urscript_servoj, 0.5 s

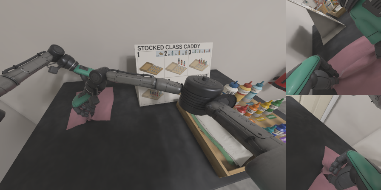R joints 92 4 -85 74 95 -57 -29, 480 190 14, 1 1 -100, -7 100 1, 6, tips 15 35 123, 21 55 125, 4 56 125, -13 51 122, -28 53 109. L joints 92 29 -72 42 111 -82 -77, 658 195 35, 1 -1 -100, -6 100 -1, 0, tips 15 -39 126, 23 -52 126, 4 -51 126, -12 -47 122, -28 -49 109. Torso joints 174. Base. Head -9 31. Camera 182 -13 400, 71 -13 -69, -15 -99 3
servoj([1.5977, 0.0707, -1.4907, 1.2974, 1.6620, -0.9923, -0.5072]) # right
rq_move(240) # right
set_thumb([0.015, 0.035, 0.123]) # right
set_index([0.021, 0.055, 0.125]) # right
set_middle([0.004, 0.056, 0.125]) # right
set_ring([-0.013, 0.051, 0.122]) # right
set_little([-0.028, 0.053, 0.109]) # right
servoj([1.6077, 0.5068, -1.2523, 0.7310, 1.9343, -1.4379, -1.3492]) # left
rq_move(255) # left
set_thumb([0.015, -0.039, 0.126]) # left
set_index([0.023, -0.052, 0.126]) # left
set_middle([0.004, -0.051, 0.126]) # left
set_ring([-0.012, -0.047, 0.122]) # left
set_little([-0.028, -0.049, 0.109]) # left
set_torso([0.174])
set_base([0.000, 0.000, 0.0000])
set_head([-0.1516, 0.5493])

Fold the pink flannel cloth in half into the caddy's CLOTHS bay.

servoj([1.5970, 0.0639, -1.4913, 1.2893, 1.6617, -0.9937, -0.5088]) # right
rq_move(255) # right
set_thumb([0.016, 0.049, 0.119]) # right
set_index([0.021, 0.046, 0.123]) # right
set_middle([0.004, 0.051, 0.123]) # right
set_ring([-0.013, 0.050, 0.122]) # right
set_little([-0.028, 0.052, 0.109]) # right
servoj([1.6081, 0.5060, -1.2523, 0.7295, 1.9342, -1.4384, -1.3499]) # left
set_thumb([0.017, -0.063, 0.117]) # left
set_index([0.020, -0.040, 0.122]) # left
set_middle([0.005, -0.044, 0.122]) # left
set_base([0.000, 0.000, 0.0002])
